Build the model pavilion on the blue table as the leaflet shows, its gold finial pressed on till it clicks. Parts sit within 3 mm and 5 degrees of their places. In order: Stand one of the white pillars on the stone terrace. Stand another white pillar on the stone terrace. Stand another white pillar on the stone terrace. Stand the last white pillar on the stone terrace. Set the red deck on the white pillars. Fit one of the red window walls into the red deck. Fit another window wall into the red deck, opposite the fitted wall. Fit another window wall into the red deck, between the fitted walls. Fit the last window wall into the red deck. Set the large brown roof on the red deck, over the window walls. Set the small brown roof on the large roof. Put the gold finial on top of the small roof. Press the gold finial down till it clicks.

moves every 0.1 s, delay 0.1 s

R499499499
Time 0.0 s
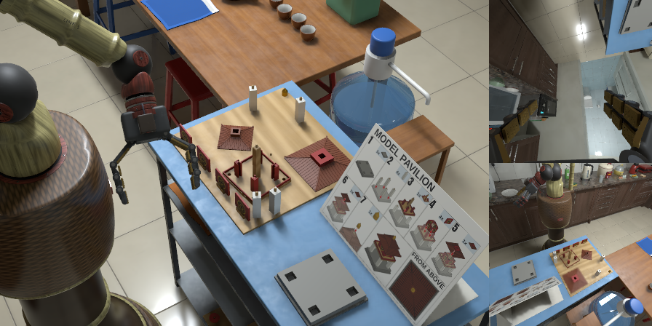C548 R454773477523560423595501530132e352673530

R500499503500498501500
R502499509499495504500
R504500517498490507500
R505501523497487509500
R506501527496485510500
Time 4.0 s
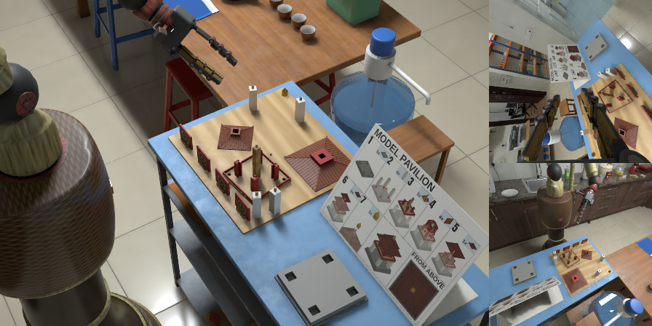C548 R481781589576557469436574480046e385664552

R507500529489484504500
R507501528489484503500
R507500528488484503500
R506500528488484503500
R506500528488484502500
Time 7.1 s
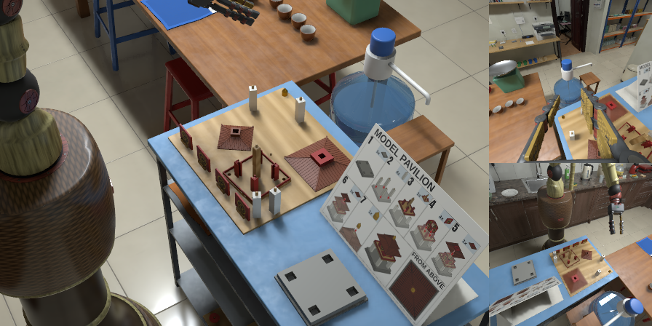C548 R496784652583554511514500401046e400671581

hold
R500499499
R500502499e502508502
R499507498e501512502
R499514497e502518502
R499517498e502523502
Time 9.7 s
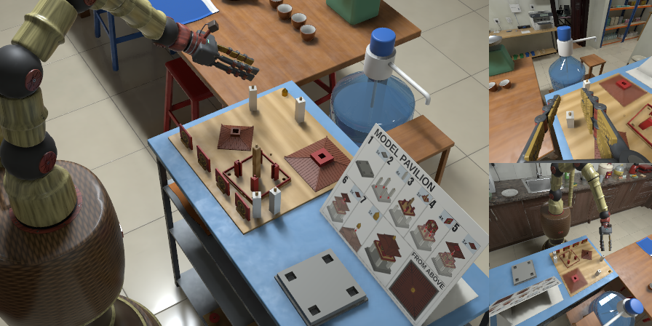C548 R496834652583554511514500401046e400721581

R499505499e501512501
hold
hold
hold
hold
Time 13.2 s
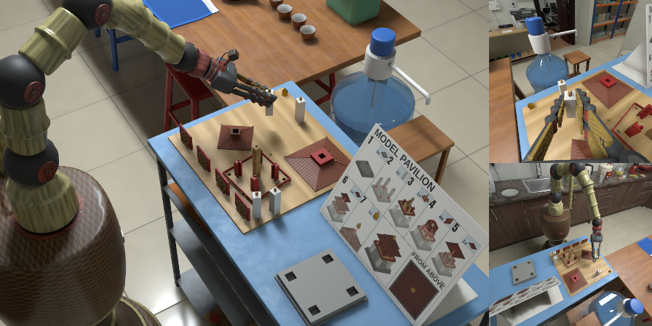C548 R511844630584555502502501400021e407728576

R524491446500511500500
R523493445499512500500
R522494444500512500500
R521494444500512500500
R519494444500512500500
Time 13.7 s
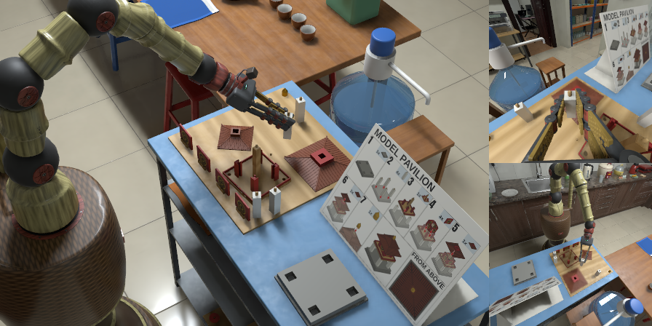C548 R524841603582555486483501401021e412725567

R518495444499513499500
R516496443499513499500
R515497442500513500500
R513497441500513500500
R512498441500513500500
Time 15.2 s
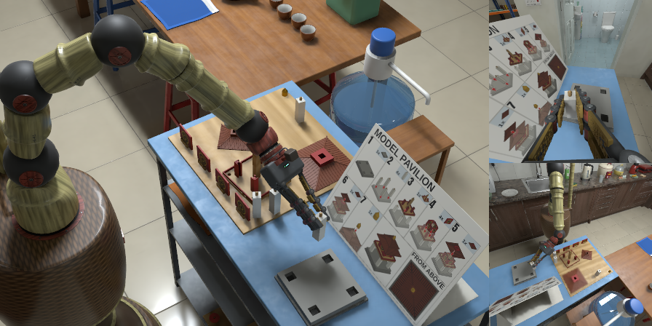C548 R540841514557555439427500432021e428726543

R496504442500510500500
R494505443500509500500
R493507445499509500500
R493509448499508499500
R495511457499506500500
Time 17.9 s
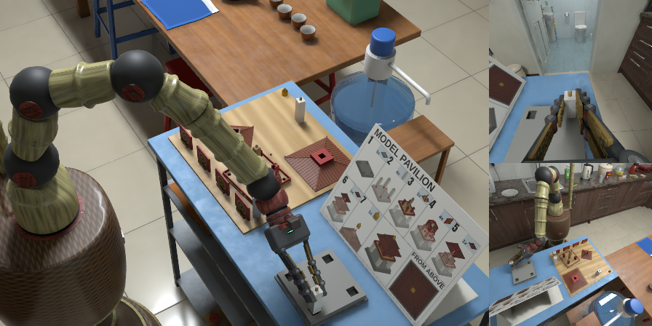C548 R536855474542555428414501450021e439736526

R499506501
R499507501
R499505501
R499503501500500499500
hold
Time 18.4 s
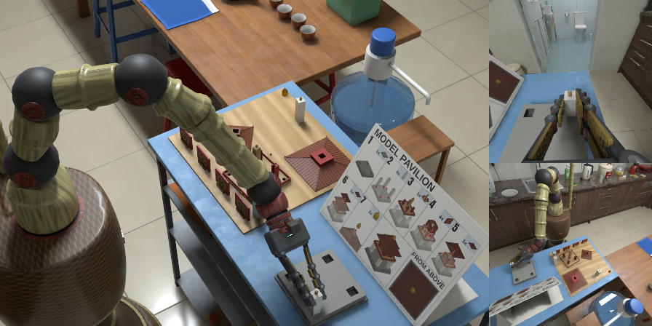C548 R536859474542555428413500450021e441739526

R499499501
hold
hold
R499499501500500500515
hold
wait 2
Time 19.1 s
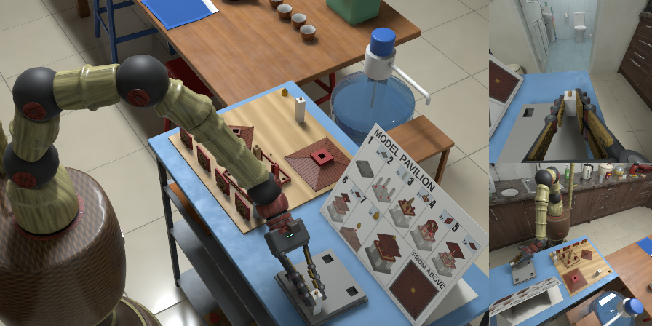C548 R536859474542554427413500450021e441739527

R499498500
hold
R498497500
hold
hold
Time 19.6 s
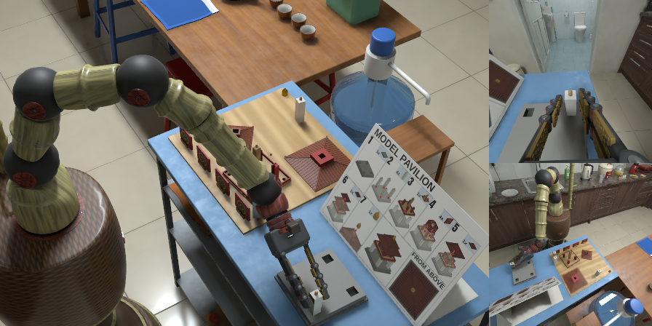C548 R536859474542554427413500450036e441739527

hold
R496489505
R494480509
R492473512
R492475514
R493480522500497500500
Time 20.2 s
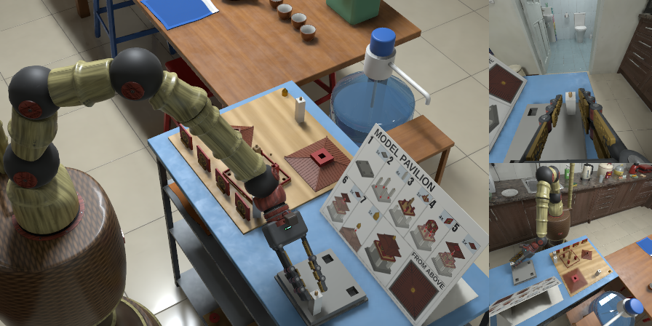C548 R534853477542554427413501450036e438735528

R495484531500494500500
R494488543500491500500
R494488552500490500510
R494490558500488500500
R496490559500486500500
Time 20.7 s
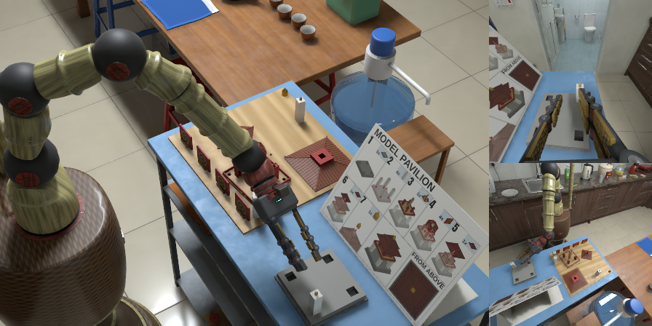C548 R531846495550554433420501441036e429728535

R495492558500485500500
R495493558500484500500
R496493558500483500500
R496493559501483500500
R497494559501482500500
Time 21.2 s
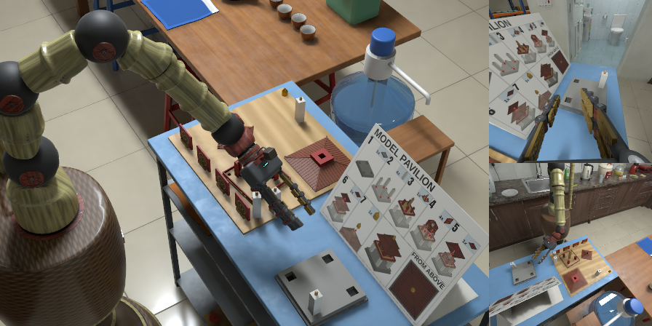C548 R529842524566554448438500422046e420723543

R496495559500482500500
R496495559500481500500
R497494559501481500500
R497495559501481500500
R496496558500481500500
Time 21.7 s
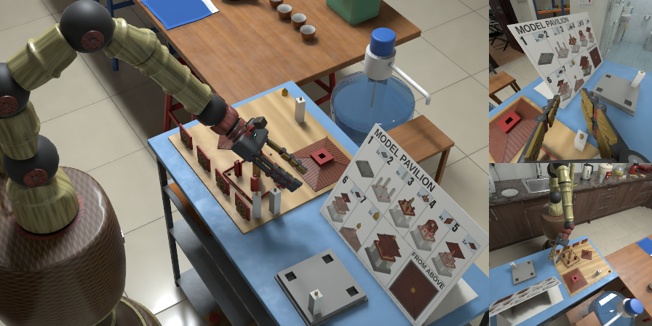C548 R527840555579554470465500406046e412721548

R496496559500481500500
R497495559501481500500
R497496559501481500500
R497497559501482500500
R497497559501483500500
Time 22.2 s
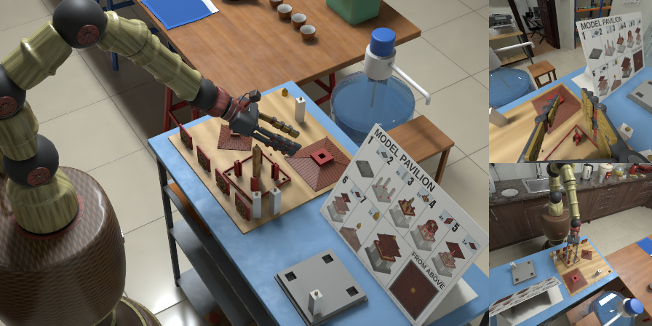C548 R525839585584553497496500400046e408721553

R498496559501483500500
R498497558500484500500
R498498558500484500500
R498500557501486500500
R499501553501488500500
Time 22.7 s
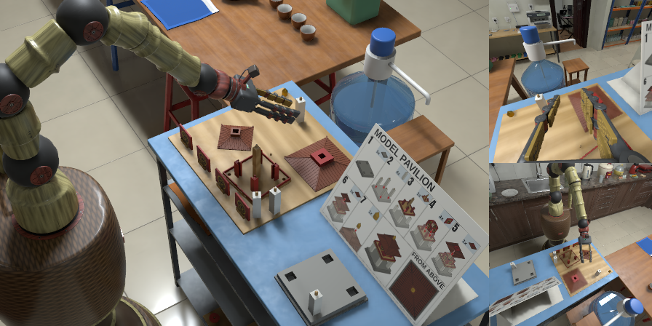C548 R524838615582554520523500403046e408724559

R500503545501490500500
R502504535501492500500
R503507521501495500500
R505508510
R504506503
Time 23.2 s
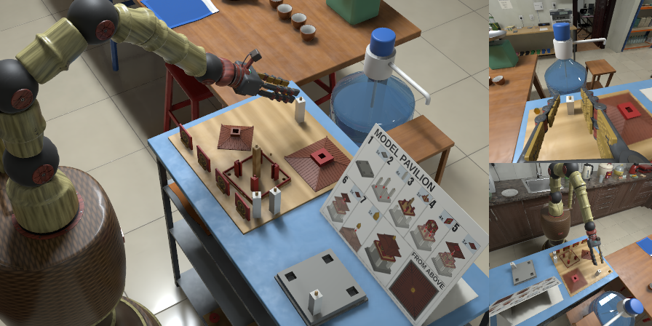C548 R524841636578554532538500407046e412730566

R502501500500499500500
hold
hold
hold
hold
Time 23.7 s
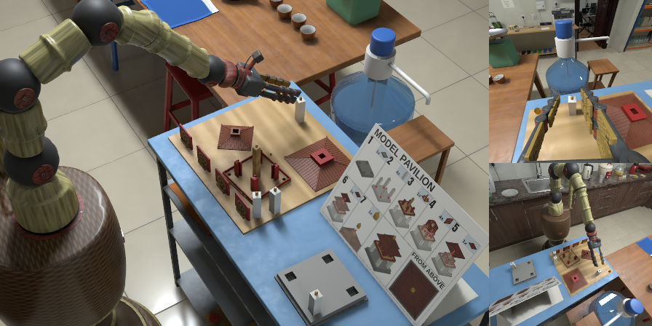C548 R525843637578554533539500408046e413731566

R500499498
R500498497
R500498497
hold
hold
R504507500
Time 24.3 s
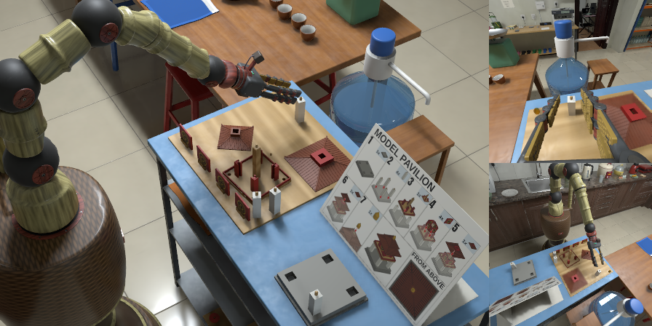C548 R525843637578554533539500408046e413731566

R508515502
R512524503
R514525504
R513524503
R510519503
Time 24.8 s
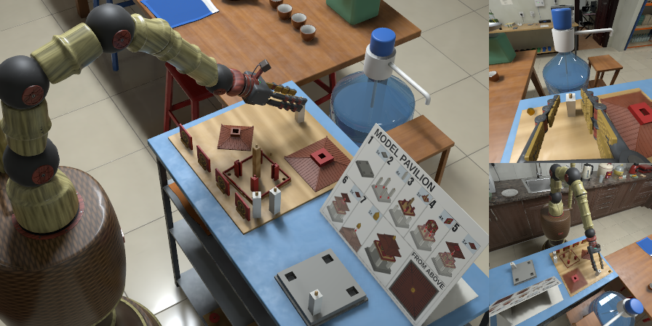C548 R531853639578554533539500408046e419738570

R506513502
R504507501501501499467
R502503499
R500501499500500500500
R500498499
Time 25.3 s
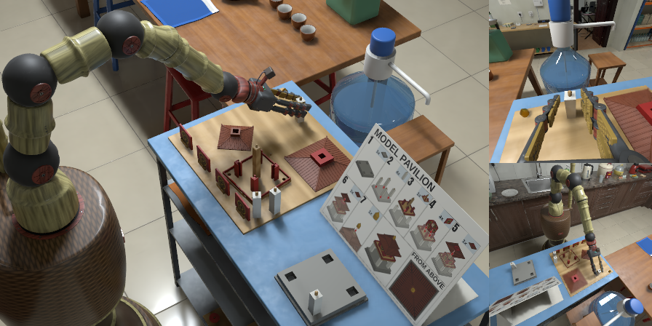C548 R533859640578553532538501407044e423745573

hold
hold
hold
hold
R499489499
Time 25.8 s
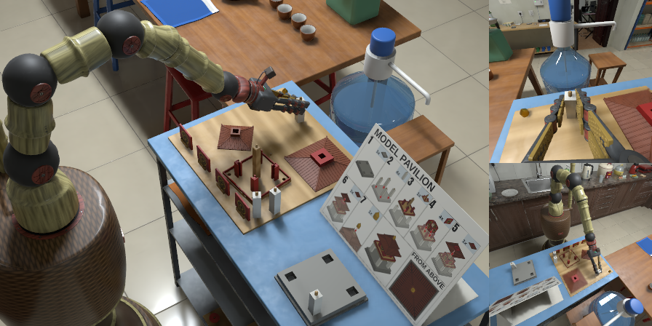C548 R534859640578554532538500408021e423745573

R499479497
R499471490501503500500
R498472479500506500500
R498474464500509500500
R497478451500512500500
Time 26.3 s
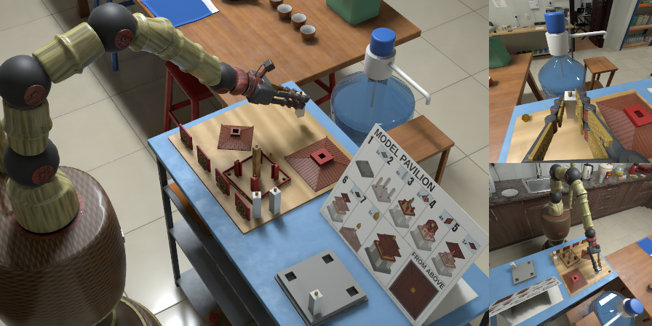C548 R533849635579553529534501406021e420738570

R496482443500514500500
R495486440500516500500
R496490439500517500500
R496492439499518500500
R495493439499519500500
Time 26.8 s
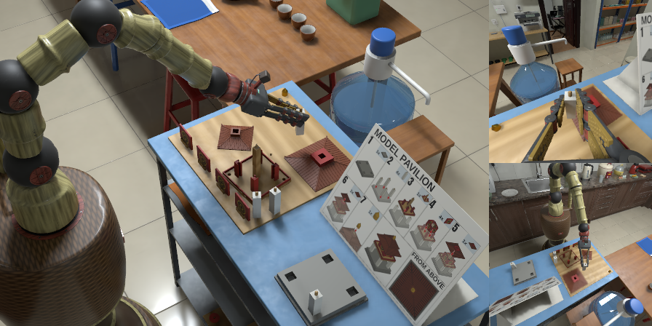C548 R531842607584554509509501400021e414728561

R495494438499520500500
R495495438499521500500
R495497438500521500500
R495497438500521500500
R495497438499521500500
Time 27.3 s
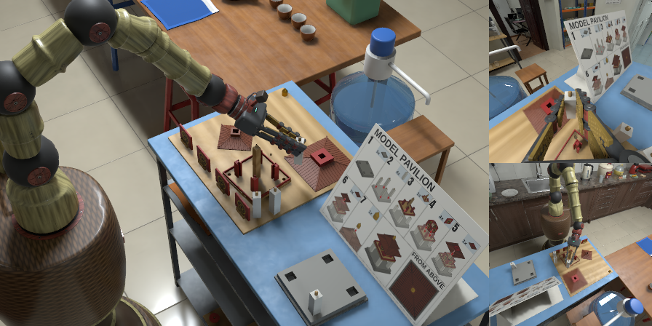C548 R529840576582554480476501403021e413723556

R494499438499521500500
R495500438499521500500
R494501438500521500500
R494501438499520500500
R494502439499519499500
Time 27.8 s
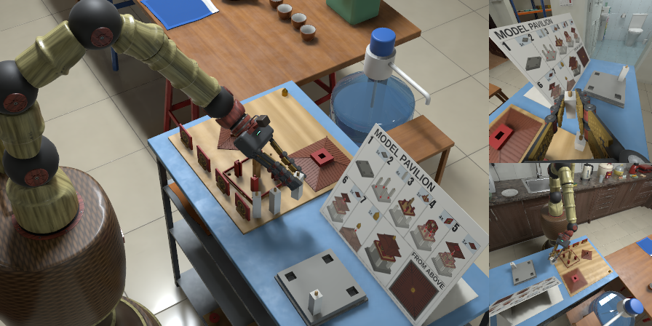C548 R527840546570554453444500417021e416722551

R494503439499519499500
R494504439500518500500
R494505440500517500500
R494508442499516500500
R494512445499514500500
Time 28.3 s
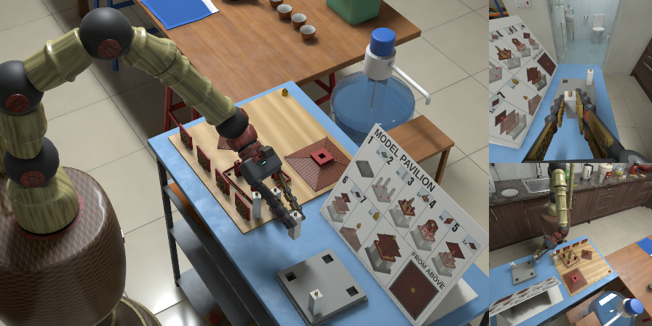C548 R524842516553554434422500438021e422723545

R495514454499511500500
R496515464500508499500
R497516479499505499500
R498515491499503500500
R498508498
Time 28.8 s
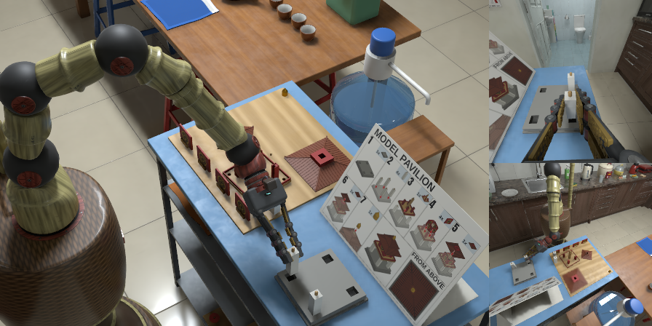C548 R523851497542553426413500450021e430729539

R498502500
hold
R499498500
hold
hold
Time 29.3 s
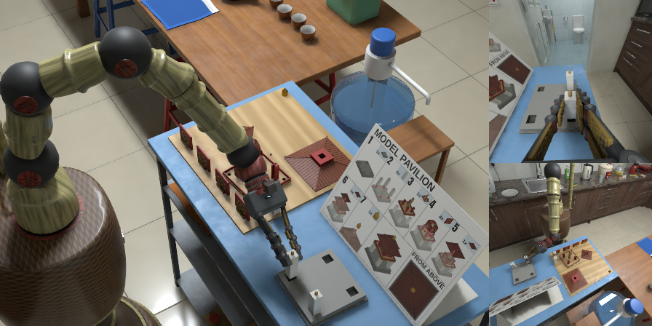C548 R523852497541553426413499451021e432731539

R499498501
R498498502
hold
hold
hold
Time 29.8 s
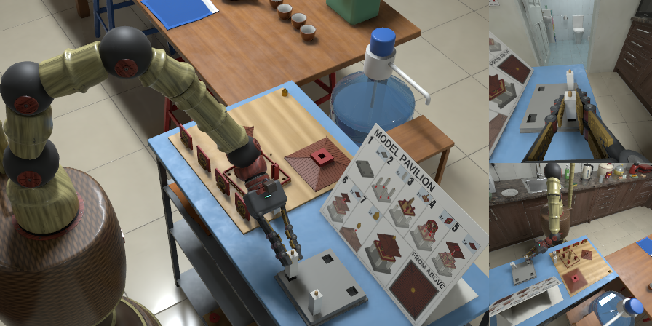C548 R523852498541553426413499451021e432731539

R499500500
R499502500501500500500
R499503501
R499503500
R499504500
R499504500
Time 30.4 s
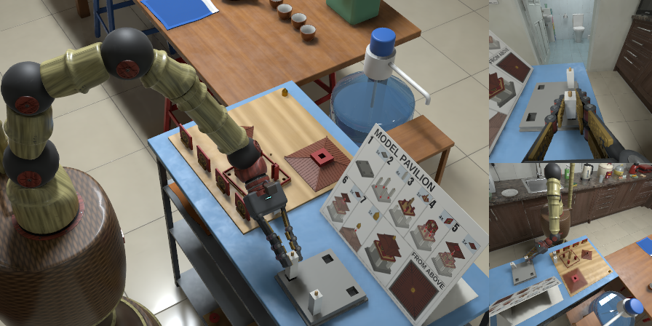C548 R523854498541554426413500451021e433732539

R498504500
R498504500
R499507500
R499508500
R499505500
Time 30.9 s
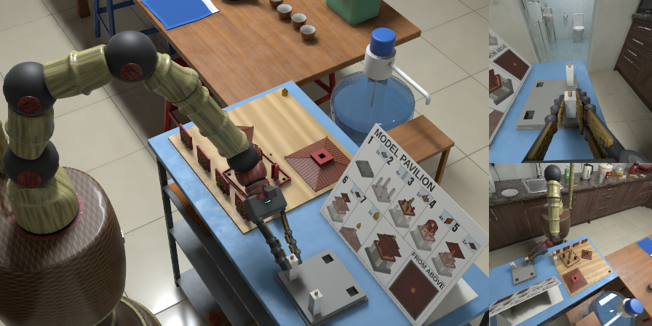C548 R523858498541554426413499451021e435734540

R499502501
R499500501
hold
hold
R499499500500500500515
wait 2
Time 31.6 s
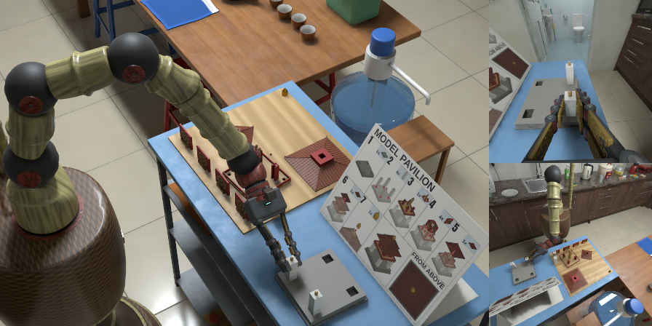C548 R523859498541553426413499451021e436735540

hold
hold
hold
hold
hold
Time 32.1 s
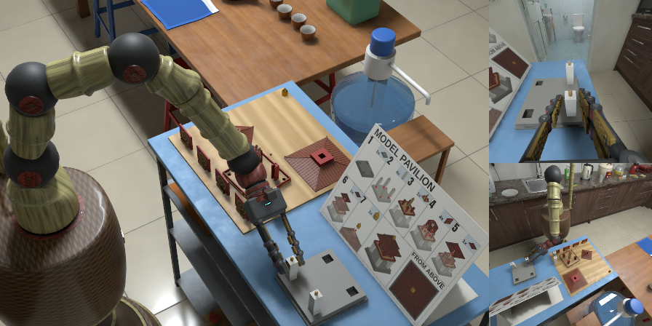C548 R523859498541553426413499451036e436735540

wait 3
R498498500
hold
hold
R499498500
R498493502
R496486506
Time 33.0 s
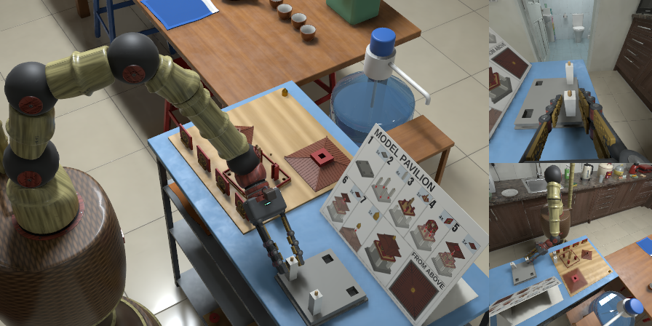C548 R522859498541553426413499451036e436735540

R493477511
R491472514501499500500
R489473517502495500500
R486477520502490501500
R482482524502485502510
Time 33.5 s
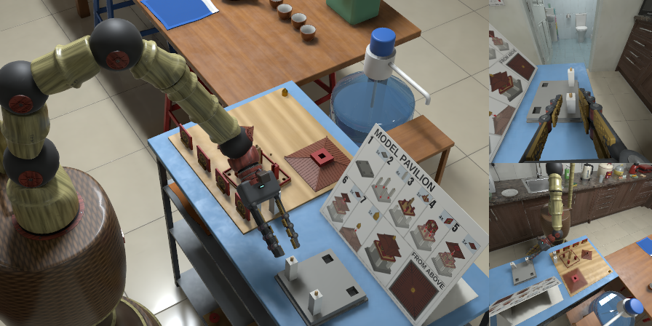C548 R519848504544554429415500447036e428727541

R481485526503482503500
R481488525503482503500
R483490524504482503500
R484492523503481503500
R484492523503481503500e464489491
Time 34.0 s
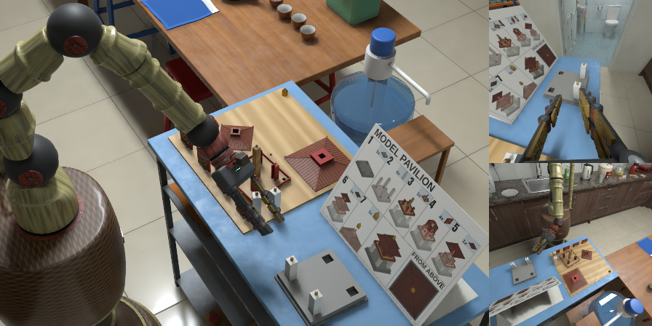C548 R510842517561560448435500424041e409717539

R483493523503481504500e465491491
R483493522503481504500
R484493522502481504500
R484494523502481504500
R483495524502481504500
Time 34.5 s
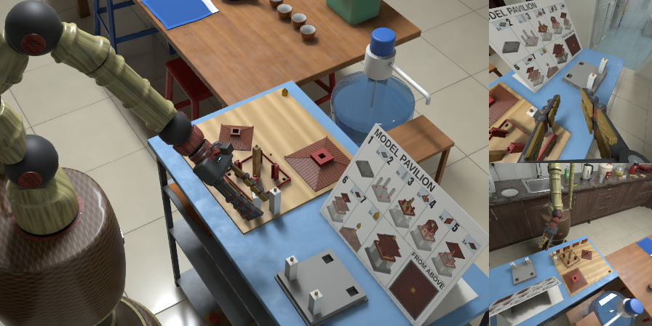C548 R501839529571565473464500407046e390712535

R482496525502481504500
R482497525501481504500
R483498526501483504500
R485500524501485504500
R489504521501488503500
